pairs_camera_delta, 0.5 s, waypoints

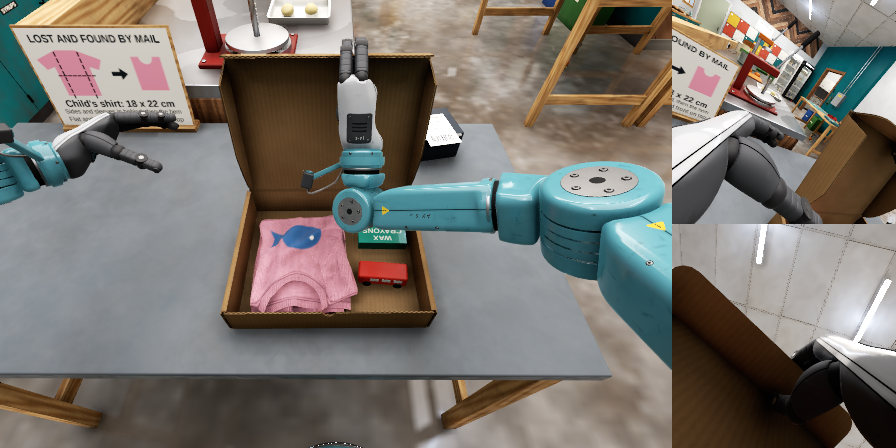R 23 -244 490, 0 -91 42, 0 -42 -91, 11, tips 16 36 122, 21 65 125, 4 60 125. L -280 -132 532, 96 7 27, 12 78 -61, 96, tips 15 12 123, 21 -106 124, 4 -106 125. Base. Head 0 52. Camera 559, 0 -62 -79

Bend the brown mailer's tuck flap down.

R: position x=+1 y=+4 z=-8 rotation rx=-5.5 ry=+0.1 rz=-0.3 grip=+83 thumb thumb_x=+0 thumb_y=-51 thumb_z=-2 index index_x=+0 index_y=+35 index_z=-1 middle middle_x=+0 middle_y=+30 middle_z=+0 | L: position x=+0 y=+0 z=+0 thumb thumb_x=+0 thumb_y=-1 thumb_z=+1 index index_x=+0 index_y=-1 index_z=+0 middle middle_x=+0 middle_y=+0 middle_z=+0 | base forward=+0 left=+0 turn_left=+0.0
